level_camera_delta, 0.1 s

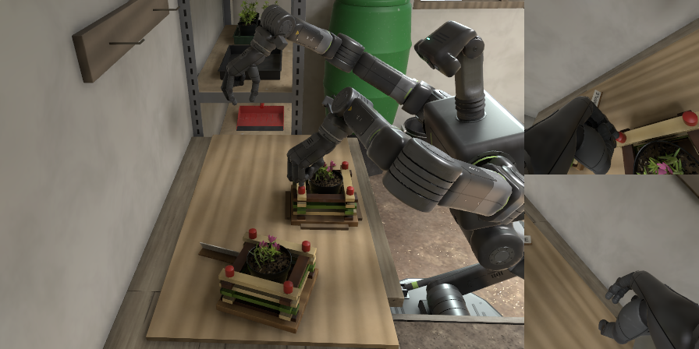R -63 452 1117, 0 100 0, -97 0 -22, 35, tips 15 22 125, 24 72 126, 6 72 126, -10 40 66, -22 39 59. L 86 578 879, -1 100 0, 98 1 22, 0, tips 21 -44 80, 17 -47 124, 6 -44 74, -10 -40 66, -22 -39 60. Base. Camera 709, -1 53 85, 100 2 0

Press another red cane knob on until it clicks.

R499501500500500500500t500499500i500500500m500500500r500500500l501500499 L503515500500500498500t500500500i500498500m500500500r500500500l500500500 B500500500
